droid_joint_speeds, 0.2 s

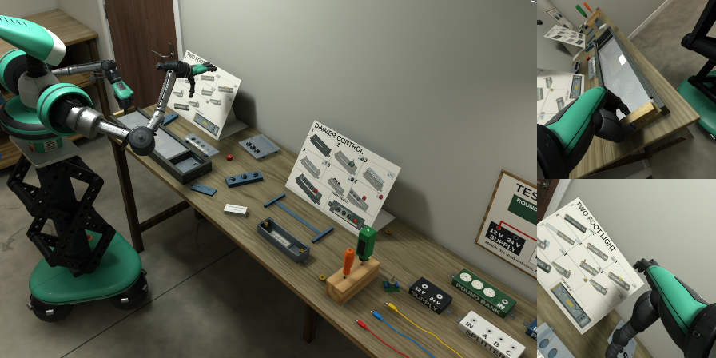R joints 58 54 -27 103 57 -71 7, 595 -280 1163, 35 -3 -94, 88 35 32, 96, tips 15 -36 106, 21 129 107, 4 130 108, -13 131 104, -30 123 86. L joints 43 50 -46 112 87 -74 -44, 402 106 937, 1 0 -100, -1 100 0, 5, tips 16 -32 124, 17 -59 126, 7 -45 62, -10 -43 56, -22 -42 51. Torso joints 303. Base. Camera -543 -1937 2232, 53 57 -62, 74 -67 2

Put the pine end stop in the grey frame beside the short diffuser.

[0.00, 0.00, 0.00, 0.00, 0.00, 0.00, 0.00, 0.00, 0.000, 0.000, 0.000, 0.000, 0.000, 0.000, 0.000, 0.000, 0.000, 0.000, 0.000, 0.000, 0.000, 0.000, 0.000, 0.00, 0.01, 0.00, 0.00, 0.01, 0.00, -0.01, 1.00, -0.007, 0.041, 0.015, -0.009, -0.042, 0.020, 0.000, 0.000, 0.000, 0.000, 0.000, 0.000, 0.000, 0.000, 0.000, 0.000, 0.000, 0.000, 0.00]
